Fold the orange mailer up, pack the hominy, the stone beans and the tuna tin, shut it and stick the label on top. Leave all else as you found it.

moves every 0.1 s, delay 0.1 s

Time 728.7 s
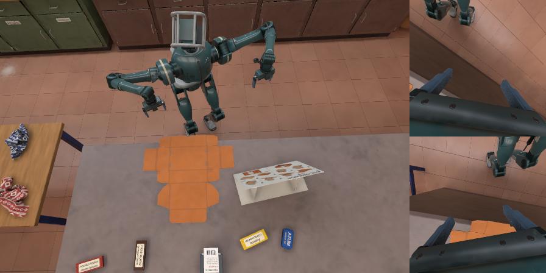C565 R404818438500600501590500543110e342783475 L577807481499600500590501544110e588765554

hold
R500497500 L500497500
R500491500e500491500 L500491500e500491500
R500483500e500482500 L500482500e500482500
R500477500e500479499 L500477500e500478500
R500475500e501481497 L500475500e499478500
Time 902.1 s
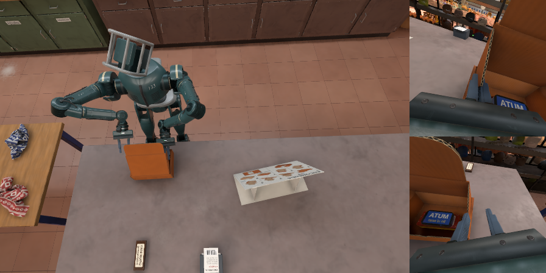C565 R361811366501556417409466476041e300744404 L427829359512532406401495486002e474758404

R487472483516481524500e486470539
R491472481516480521500e495479527
R495473479516478520500e498491512
R499473478515477519500e499506494
R505474477516475518500e503517479
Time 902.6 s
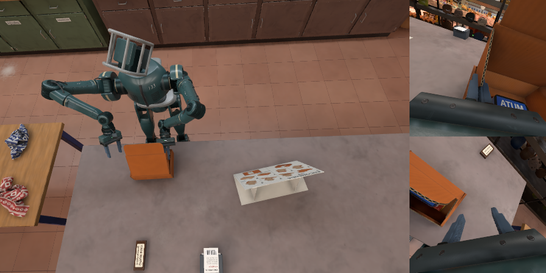C565 R356795356502579438446449433060e291731421 L427829359511532406401495486002e474758404

R510475476518472518500e516512473
R519476479519469516500
R528478483518469514500
R541488493510480508500
R552498502503493502500
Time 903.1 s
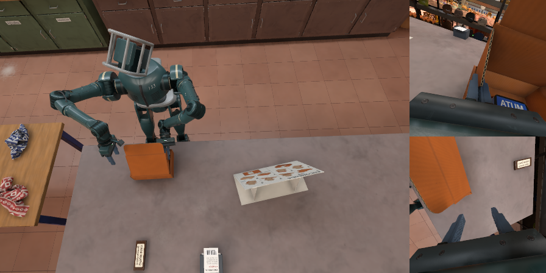C565 R370782346502595469505469405060e308735406 L427829359512532406401495486002e474758404

R555503508
R551506511500500500506e539494493
R531510514503500500500
R510514516507500500505
R499519514511500500500
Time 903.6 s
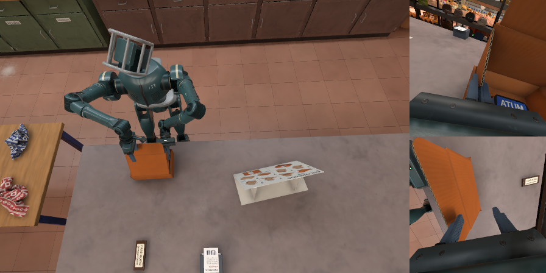C565 R390785352501596473506473404070e324733402 L427829359511532406401495487002e474758404

R498524512514500500500
R498529513516500501500
R498532514516500501495
R498531509509500501500
R498526501502500501496
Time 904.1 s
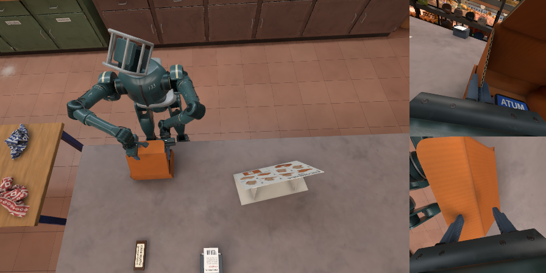C565 R390798360500600500506500400065e325741397 L427829359511533406401495487002e474758404

R499523497
R499520493
R499516492
R499512494
R499508496
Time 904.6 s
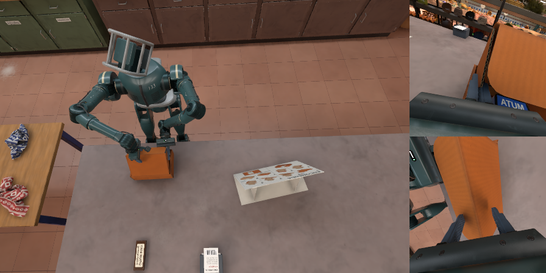C565 R390807358500600501506501400062e326745394 L427829358511533406401495487002e474758404

R499504497499500500497
hold
hold
hold
hold
R499502498499500500487 L499500500499500500520
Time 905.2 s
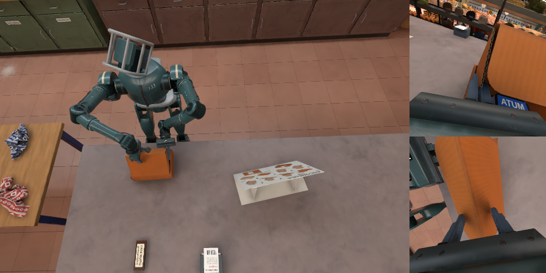C565 R390808357500600501506501400059e326746394 L427829358512534407401496486002e474758404

hold
hold
hold
R499501499500500500497
hold
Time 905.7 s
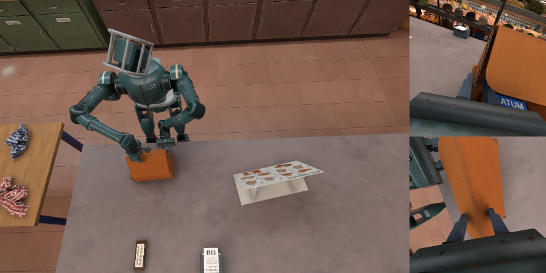C565 R390808357500600500506500400048e326746394 L427829358512533406401496486022e474758404

L498496512
L496489532
L509486534508500500500e516482513
Re500497502 L534490519524500500500e554462543
R499503500498500500500 L549492509534501501500e573457568
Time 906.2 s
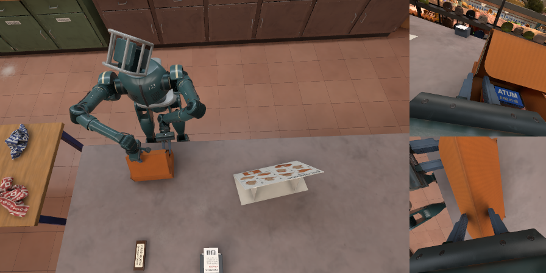C565 R390808357500600500506500400047e326746394 L428825368512538408401496486022e477755406

R498505502496500501500 L550491509533501502500
R496507505494500501500 L545489511530501502500e551490564
R495511506491500500500 L541486513530500502500e543508552
R496514508489500500500 L537482517530500502500e536519539
R495517510487500501500 L536480521528501502500e528526528
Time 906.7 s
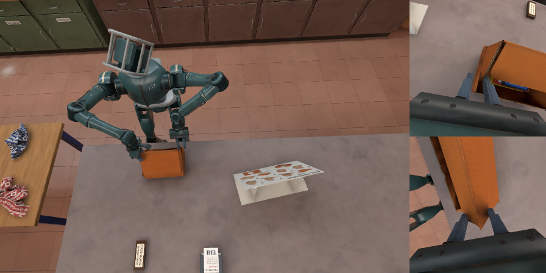C565 R390809359502599490506490401047e323743396 L451820375506583445401500489025e507744439

R494523510484500501500 L533475530521501502500e526531528
R498522511481500499500 L525472536512501501500e521525530
R500513511486500499500 L514481525505500500500
hold
R499501499499500500500
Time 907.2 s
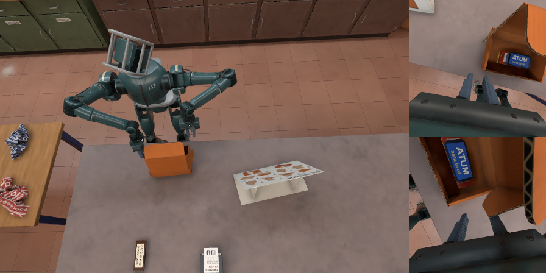C565 R389818365503593462506462408045e322737400 L465807389502596473400499492022e519756454

hold
hold
R500506505494500499500 L501499502
R501513508488499498500 L501499502
R501515508486499498500
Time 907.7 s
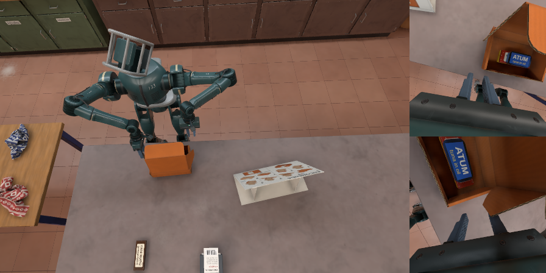C565 R389820365503591458505458409045e322736400 L465807389502596474400500491022e519756454

R500514506487500499500
R500512505490500499500
R500509503494500499513e510501498
R500504503501499501500
R499501505508498502523
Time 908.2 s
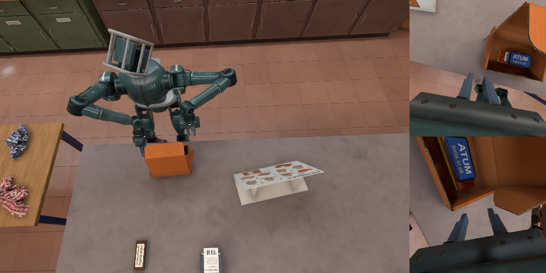C565 R389827368505580440505440420052e329735400 L465807390502596474400500491022e519756455

R498502507514499502500
R499504509517500502516
R499507510517500502500
R499509510515500501506
R499511508512500501500
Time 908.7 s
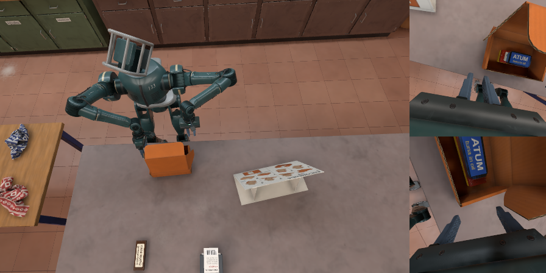C565 R388829373503592462508462408082e325737399 L465807390502596474400500491022e519756455

R499513506508500501500
R500514504504500500500
R500514502
R500511501
R500507500
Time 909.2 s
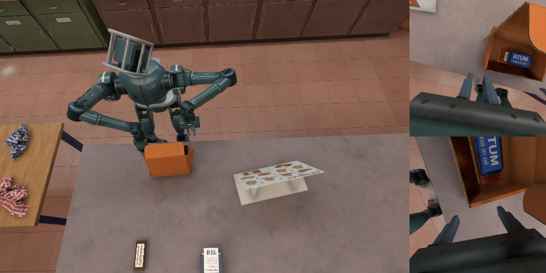C565 R388836375502597474508474404085e325743396 L465807390502596474400500491022e519756455

hold
R500501500
hold
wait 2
R499500499 B500501500
R497500498 B499503500
